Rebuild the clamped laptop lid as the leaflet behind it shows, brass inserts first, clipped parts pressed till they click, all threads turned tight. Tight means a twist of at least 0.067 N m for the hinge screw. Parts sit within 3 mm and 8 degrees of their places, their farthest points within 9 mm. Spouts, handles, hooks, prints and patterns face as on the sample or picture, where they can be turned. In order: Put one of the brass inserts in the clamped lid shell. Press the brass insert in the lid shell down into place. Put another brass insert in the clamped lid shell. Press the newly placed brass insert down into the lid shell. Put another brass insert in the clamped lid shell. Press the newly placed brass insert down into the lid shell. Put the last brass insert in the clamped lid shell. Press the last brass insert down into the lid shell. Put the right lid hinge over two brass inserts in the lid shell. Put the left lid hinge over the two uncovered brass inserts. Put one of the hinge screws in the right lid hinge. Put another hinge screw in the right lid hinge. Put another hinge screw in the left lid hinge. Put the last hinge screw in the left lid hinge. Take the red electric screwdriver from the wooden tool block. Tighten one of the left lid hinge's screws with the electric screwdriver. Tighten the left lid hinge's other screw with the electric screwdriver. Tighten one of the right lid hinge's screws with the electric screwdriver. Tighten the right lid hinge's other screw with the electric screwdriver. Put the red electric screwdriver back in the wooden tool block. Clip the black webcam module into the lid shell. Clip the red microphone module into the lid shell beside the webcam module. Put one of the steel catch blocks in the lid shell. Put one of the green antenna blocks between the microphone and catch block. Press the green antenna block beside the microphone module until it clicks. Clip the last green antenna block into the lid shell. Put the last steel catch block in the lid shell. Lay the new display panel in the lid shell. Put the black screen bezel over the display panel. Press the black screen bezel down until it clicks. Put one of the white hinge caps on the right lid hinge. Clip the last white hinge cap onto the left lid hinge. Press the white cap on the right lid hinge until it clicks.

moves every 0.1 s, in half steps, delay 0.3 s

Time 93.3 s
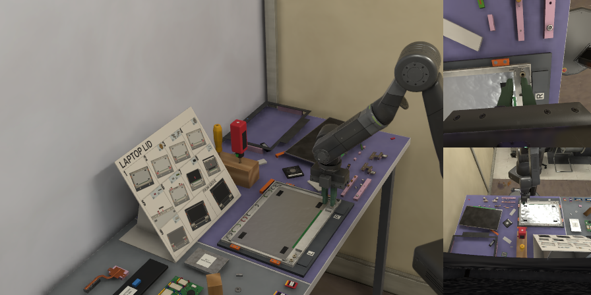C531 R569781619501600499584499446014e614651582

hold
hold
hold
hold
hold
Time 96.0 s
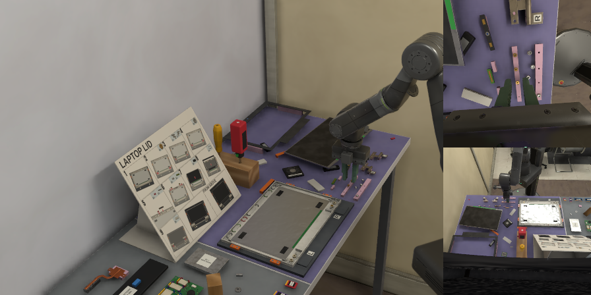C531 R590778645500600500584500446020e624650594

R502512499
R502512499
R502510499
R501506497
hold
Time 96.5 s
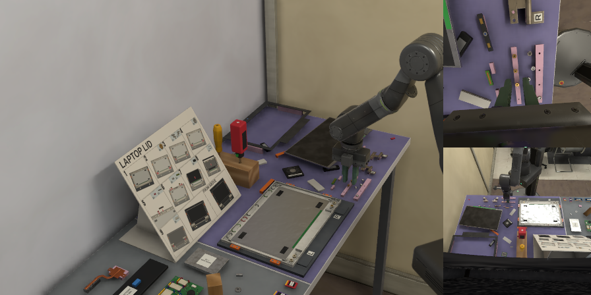C531 R590781645500600500584500446020e622652596

hold
R502498499500500500497
hold
hold
hold
R502500499500500500497
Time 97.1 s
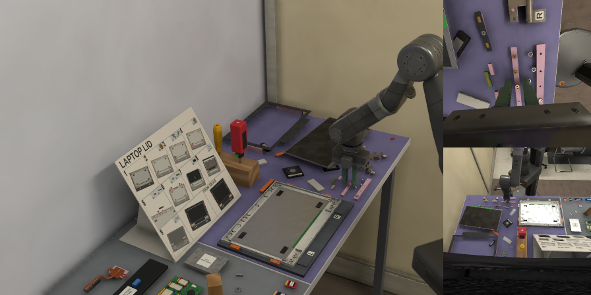C531 R590782645500600500584500446019e622652596

hold
R502498499500500500497
R502498499
R502498499501500502497
hold
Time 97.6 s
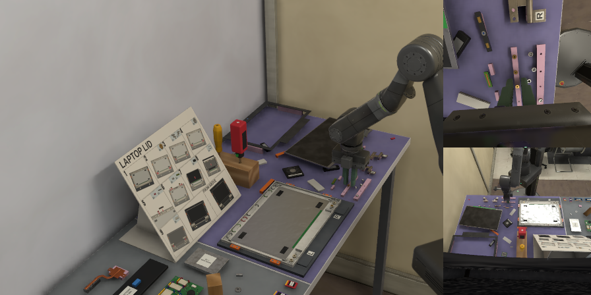C531 R590782645500600500584499446011e622652596

R502500499500500500497
hold
hold
hold
R502484499
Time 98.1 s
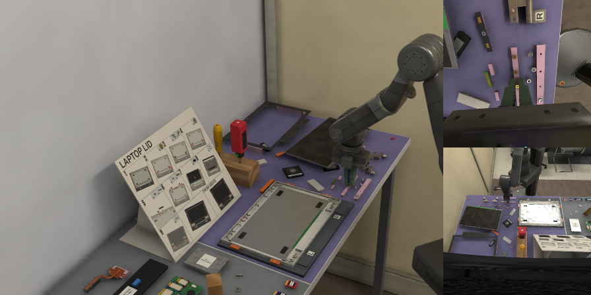C531 R590782645500600500584500446006e622652596

R501470497
R498458490
R489458481
R474470459
R460488437
R445496413
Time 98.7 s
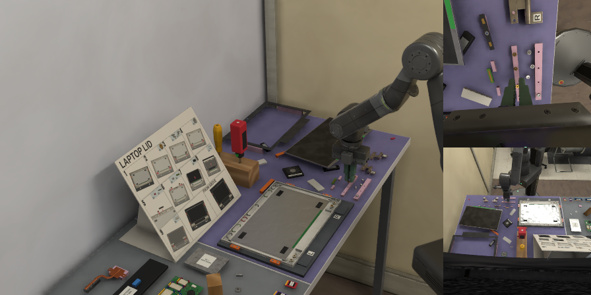C531 R590776644500600500584500445006e626649592

R435500395
R430500388
R430498387
R430498387
R428500387
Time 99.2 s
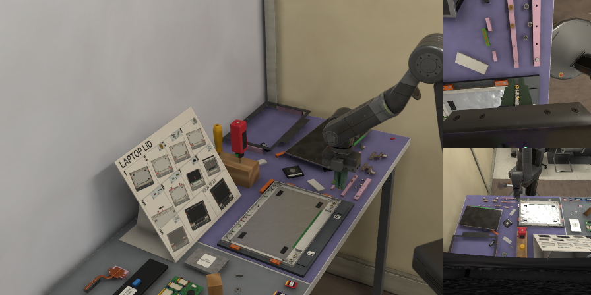C531 R575773623500600500584500446006e622647580

R428500387
R428500387
R428498387
R428498387
R432500392
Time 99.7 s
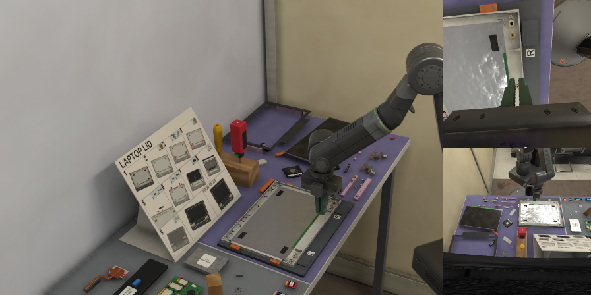C531 R556773593501600500584500446006e615649566

R439502402
R451506425
R467514449
R482522473
R493526490
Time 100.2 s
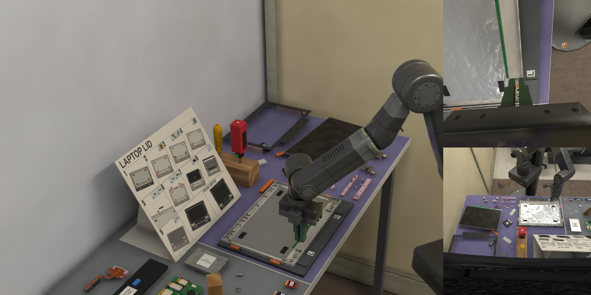C531 R537774564500600500584500446006e605654555

R499516498
hold
hold
hold
hold
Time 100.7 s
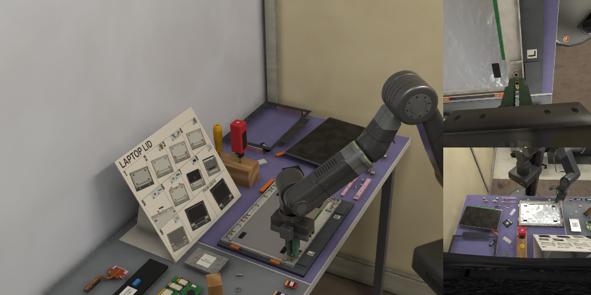C531 R534778559500600500584500446006e602657552

R500506500
R500512500
R503510501
R503506501
hold
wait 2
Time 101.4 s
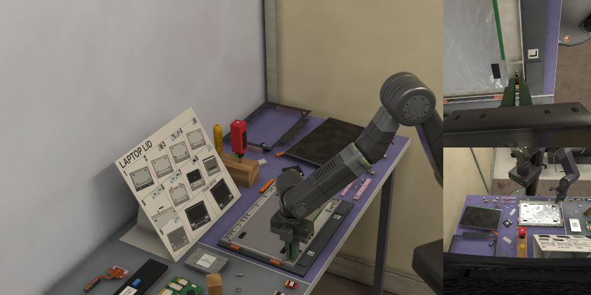C531 R534781559500600500584500446006e600658552

R503500501500500500507
hold
hold
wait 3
R500496500
R498492496
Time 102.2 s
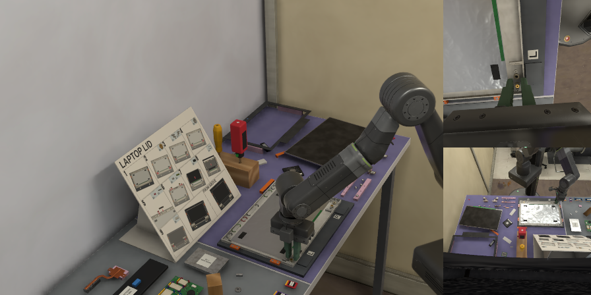C531 R534781559500600500584500446013e600658552

R493492499
R485494506
R485500511
R492506506
R499510503
R503512501
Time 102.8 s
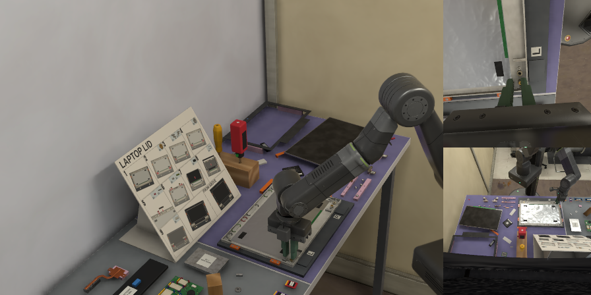C531 R531780560500600500584500446013e599659553

R503514501
R503520501
R503522501
hold
hold
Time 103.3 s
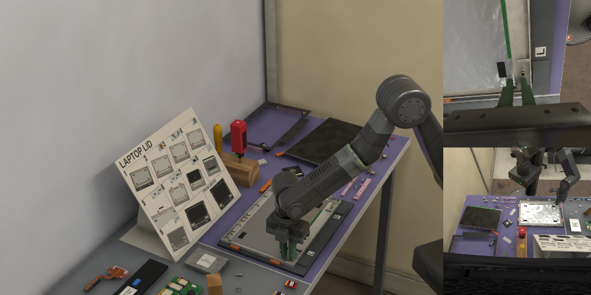C531 R531781560500600500584500446013e598659553

hold
hold
hold
hold
hold
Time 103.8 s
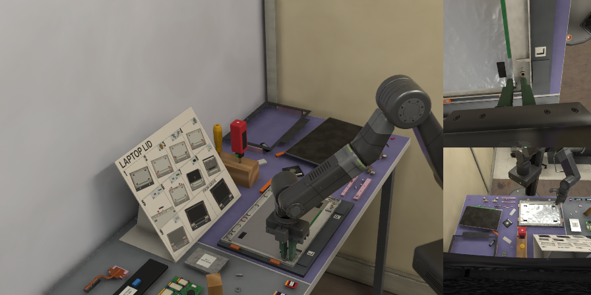C531 R531781560500600499584499446013e598660553

hold
hold
hold
hold
R503520501
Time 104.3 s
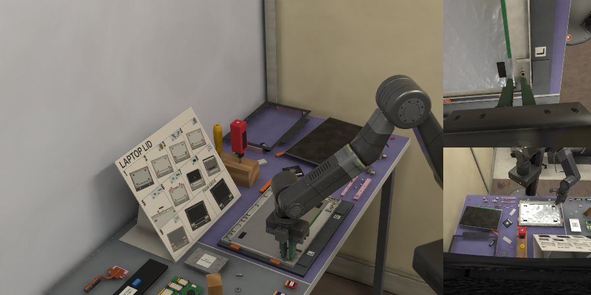C531 R531781560500600499584499446013e598660553

R503506501
R503490501
R508468508
R515450520501498502507
R532462543501496502500
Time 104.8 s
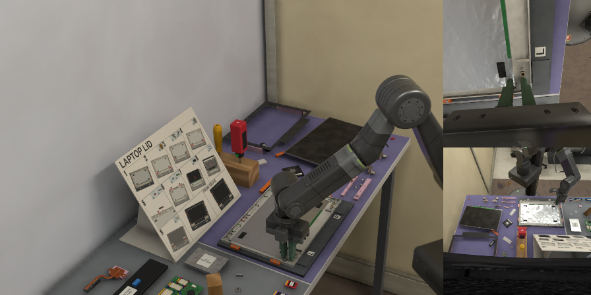C531 R531781560501600500584499446013e598659553

R548484566500494500500
R563496591500492500500
R574498607500492500500
R580500616500492500500
R582500615500490500500
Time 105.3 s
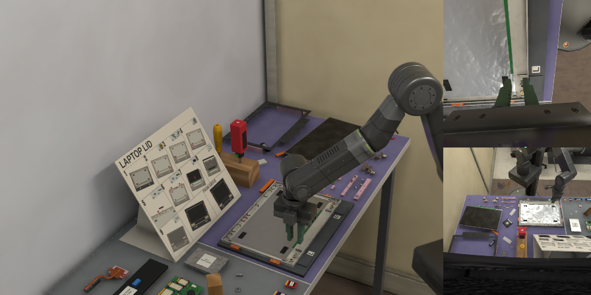C531 R540773574500600500586500449020e608653560

R582500615502490499500
R581498618502490499500
R581500618502490499500
R581500618502490499500
R582500615502490499500
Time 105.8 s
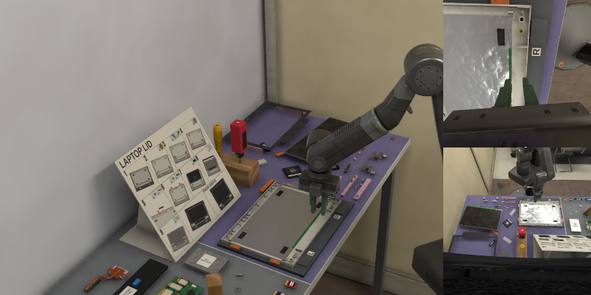C531 R562773605500600499590500457020e618648573

R580500616502492499500
R579500612502492499500
R574500606501490497500
R558504584
R541510561500496500500
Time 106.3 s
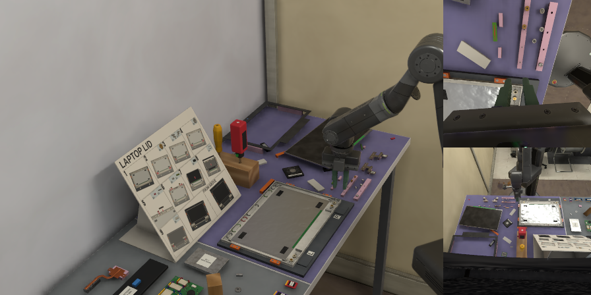C531 R583774636499600500594500465020e625648587

R523520534
R511526515502498499500
R503518503
hold
hold
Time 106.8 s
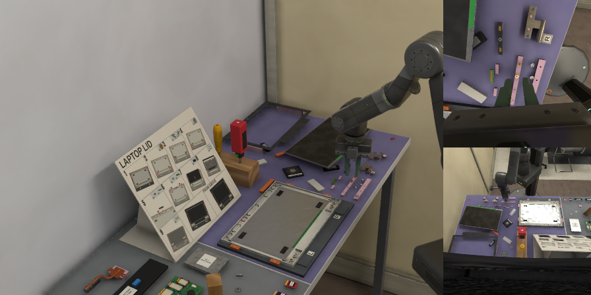C531 R593778650500600500595500469020e625651597

hold
R502508499
R502518499
R502518499
R502512499
R501506497
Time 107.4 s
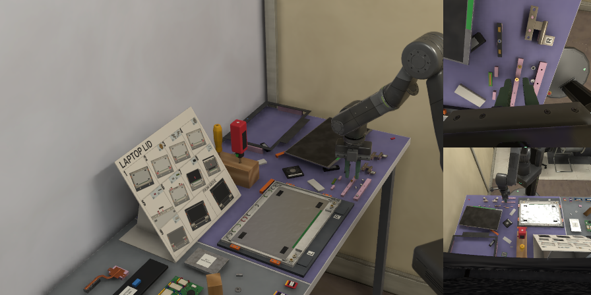C531 R593780650500600500595500469020e624652598

hold
hold
R502500499500500500497
hold
hold
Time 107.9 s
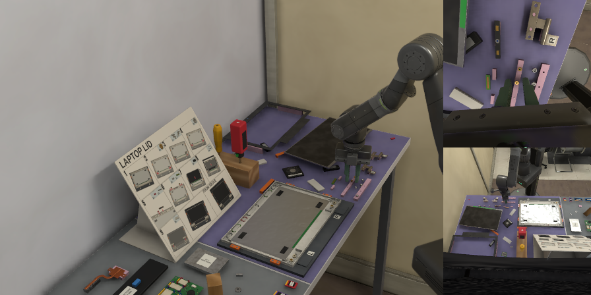C531 R593782650500600500595500469020e623652599

R502498499500500500497
hold
R502498499501500502497
hold
R502498499500500500497
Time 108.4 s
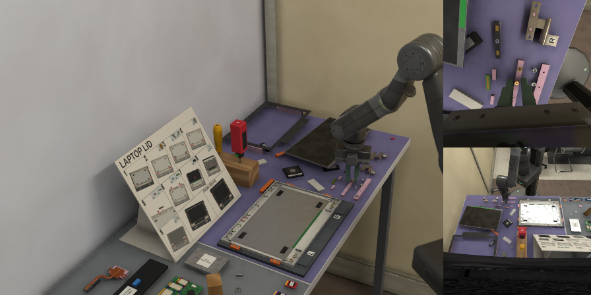C531 R593782650500600500595500469014e623653599

hold
R501500497500500500497
hold
hold
R502498499500500500508
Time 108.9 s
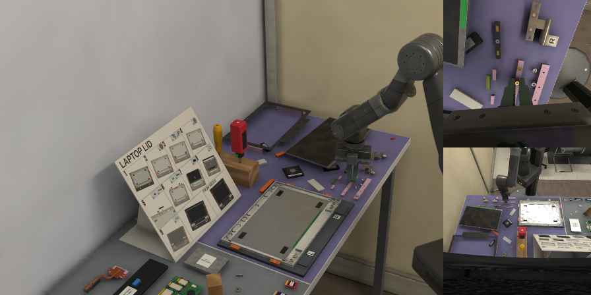C531 R593782650500600500595500469006e623652599

hold
hold
R502500499
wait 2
R502484499
R501468497
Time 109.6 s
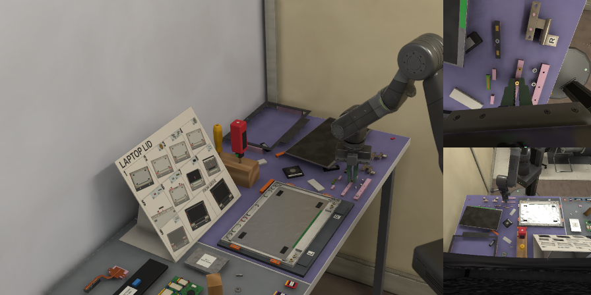C531 R593782650500600500595500469006e623652599

R496458491
R489458479500502500500
R473472457500504500500
R457488431500506500500
R444496409500508500500
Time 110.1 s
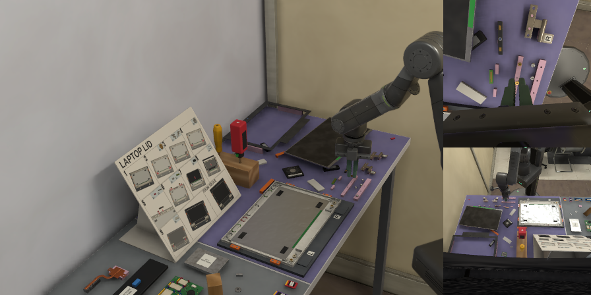C531 R591774647500600500595500468006e627649594

R433498394500508500500
R429500385498508501500
R426500384499510503500
R427498386499510503500
R429498385498510501500
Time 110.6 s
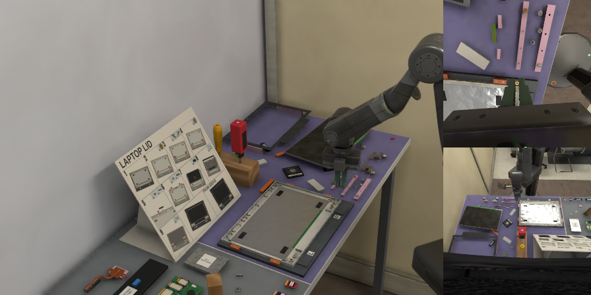C531 R576773624501600500592499462006e623647581

R427500386498510501500
R427500386498510501500
R427500386498510501500
R427498386498510501500
R429500391498508501500
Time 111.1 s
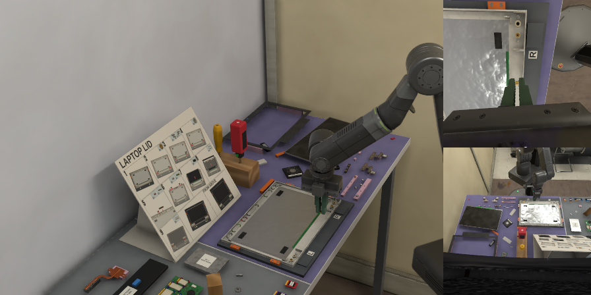C531 R556773593501600501588500453006e615649568

R435500399498508501500
R449506422498508501500
R466514447
R482524473501502502500
R493526488
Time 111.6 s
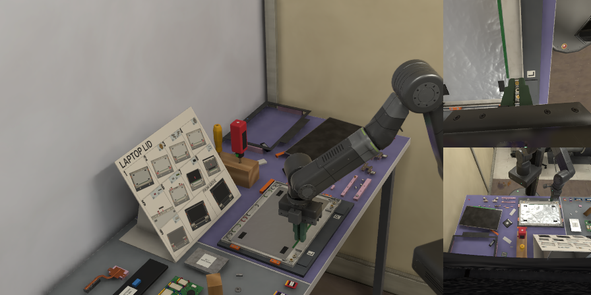C531 R537774564501600500584500446006e606654556

R499518498
hold
hold
hold
hold
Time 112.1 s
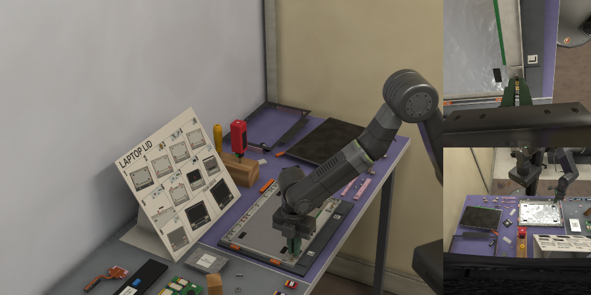C531 R535779561500600501584500446006e602656553

hold
R501498502
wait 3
R503504501
R503510501
R502510499
R502506499
hold
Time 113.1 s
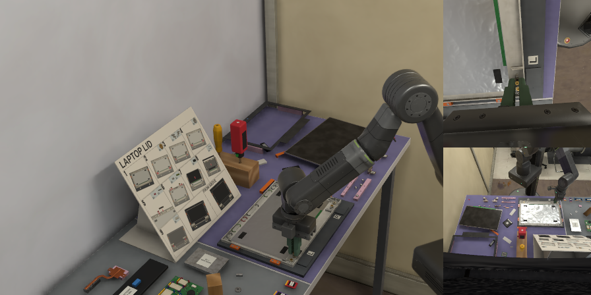C531 R535780562500600501584500446006e602657553

R501500502
hold
hold
R501500502500500500510
R501500502500500500508
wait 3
R503500501
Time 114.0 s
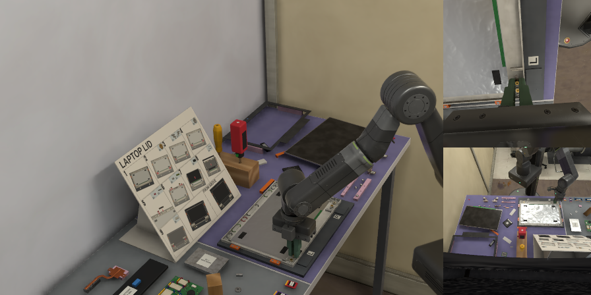C531 R535781562500600500584500446006e601657553

R502498499
R498494496
R493490499
R485494506
R485500511
R492506508
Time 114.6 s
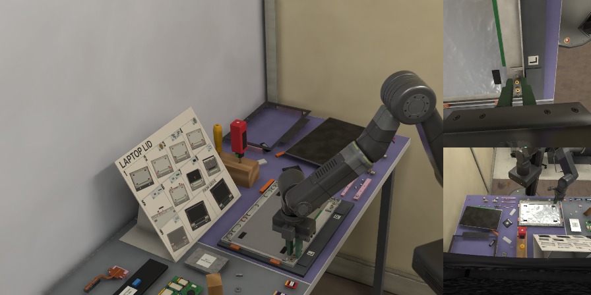C531 R534780561500600500584500446014e601657553

R499510503
R502514499
R502514499
R502520499
R502522499
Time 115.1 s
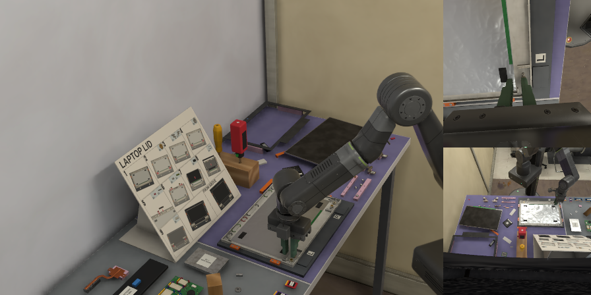C531 R532781563500600500584500446014e599659554

R502524499
hold
hold
R503510501
R503494501
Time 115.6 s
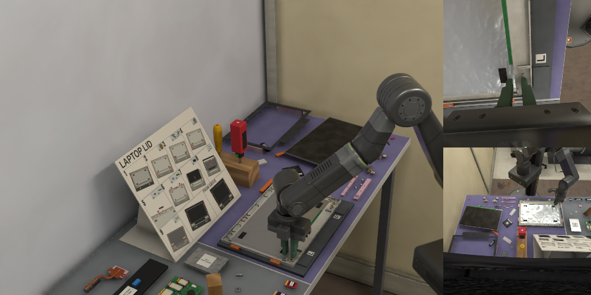C531 R532781563501600500584500446015e598659554

R507472506
R513452514499500503506
R525460533
R538480553
R554492579
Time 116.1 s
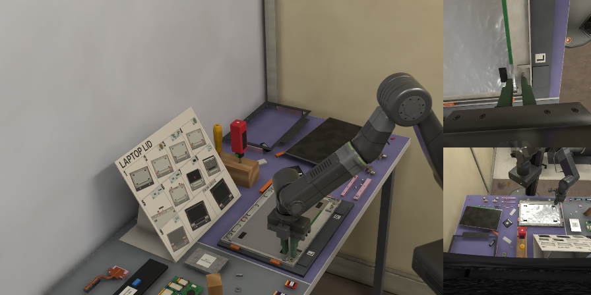C531 R533778563500600500584500446014e602656555

R568496597
R574498607
R577500608
R577500608
R575498609
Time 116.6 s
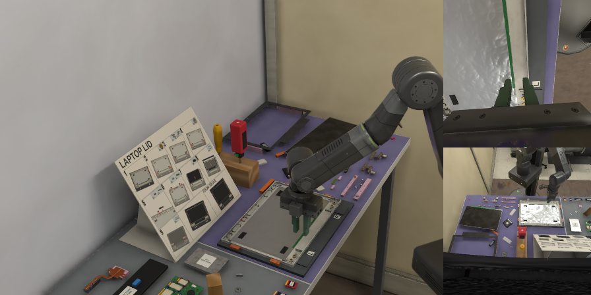C531 R546773583500600500584500446020e612650565

R575500609
R575500609
R577500608
R577498608
R575498609
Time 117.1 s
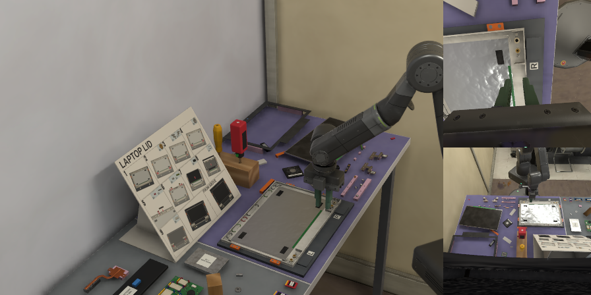C531 R566773612500600499584500446020e620648578

R575500609
R573500604
R566500593
R551504574
R535512552
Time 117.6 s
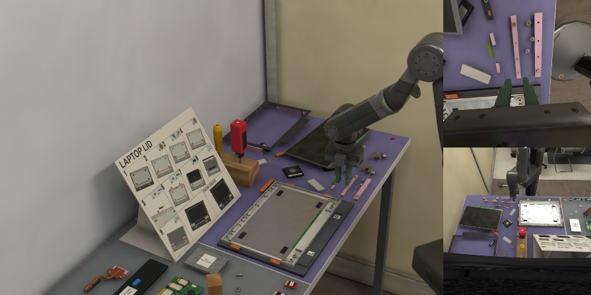C531 R587774641500600499584500446020e626648591

R519520529
R508524509
R503516501
hold
hold
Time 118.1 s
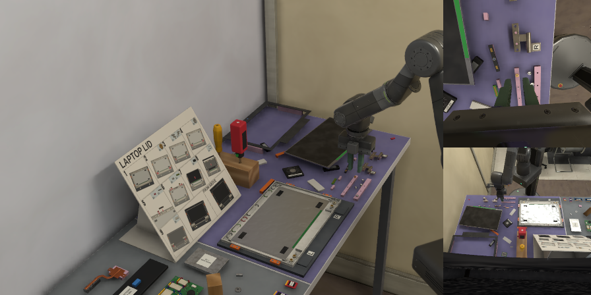C531 R597778656500600500584500446020e627651600

hold
R502500499
hold
R503500497
hold
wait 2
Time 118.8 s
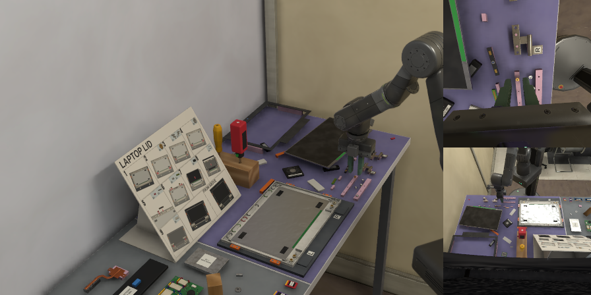C531 R597778656500600500584500446020e626652600

R502508499
R502518499
R502518499
R502514499
hold
hold
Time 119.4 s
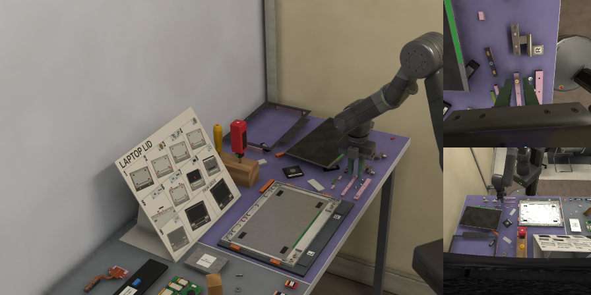C531 R597781656500600500584500446020e625653602

R499498498500500500497
hold
hold
hold
R502498499500500500497
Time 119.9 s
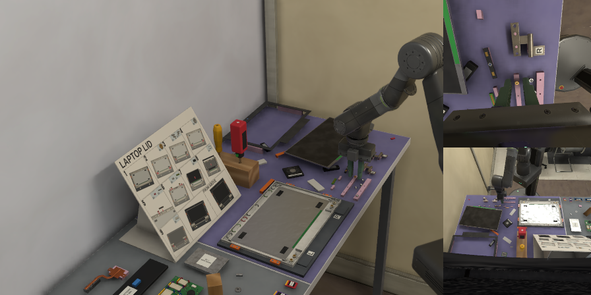C531 R597782656500600500584500446020e624653602

hold
R502500499500500500497
hold
R502498499501500502497
hold
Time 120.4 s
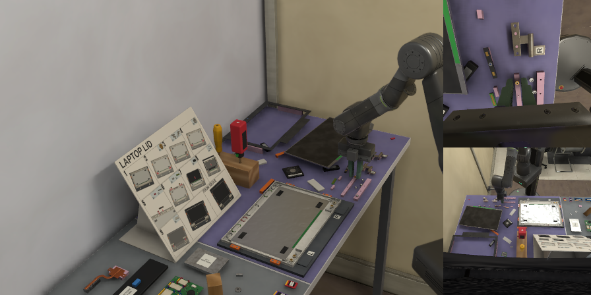C531 R597783656500600500584499446011e624653602

R504498498500500500497
hold
hold
R501486497
R501470497
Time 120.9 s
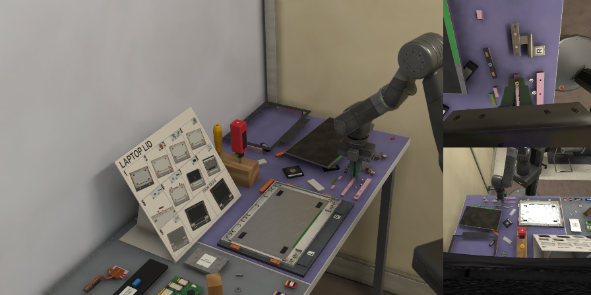C531 R597782656500600500584500446006e624653602

R497458493
R490458482
R477470462
R463486440
R447496416
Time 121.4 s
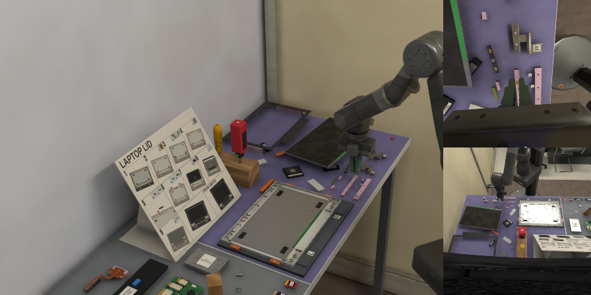C531 R596775654500600500584500446006e627650598

R438500400
R434500398
R440500406
R454506428
R471516452
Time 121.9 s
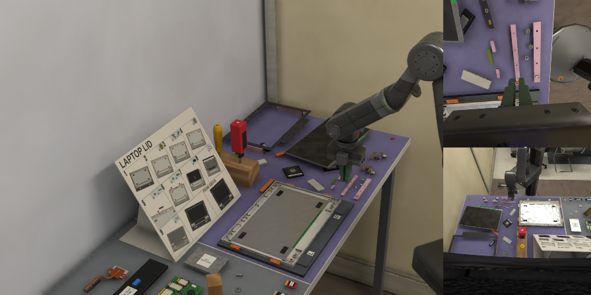C531 R581773632500600500584500446006e624648585

R485524474
R495526489
R501516497
hold
hold
